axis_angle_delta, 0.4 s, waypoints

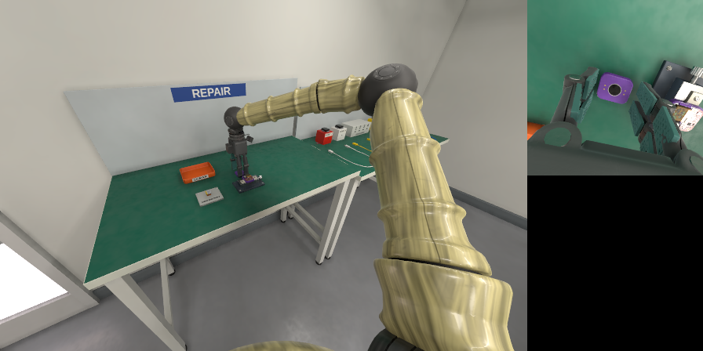R 819 -188 882, 0 0 -100, -99 -14 0, 56. Camera 133 -34 1306, 77 -31 -55, -37 -93 0

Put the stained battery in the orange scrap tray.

position: -1.3 -0.5 3.9; rotation: -0.07 1.00 0.01 1.1; gripper: 2.8
